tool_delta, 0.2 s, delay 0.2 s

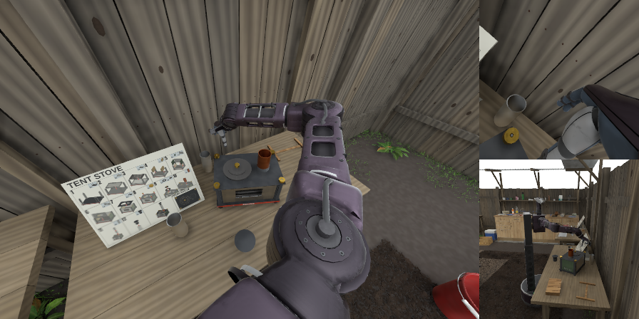R -85 447 563, -4 100 7, -49 -8 87, 78, tips 12 -6 105, 20 85 105, 5 85 105, -8 34 55, -18 33 50. Base. Head -52 46. Camera 1434, 0 72 69, 100 0 0

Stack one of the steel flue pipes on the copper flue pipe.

R560575571492499500500t500500500i500500500m500500500r500500500l501500499 B500500500
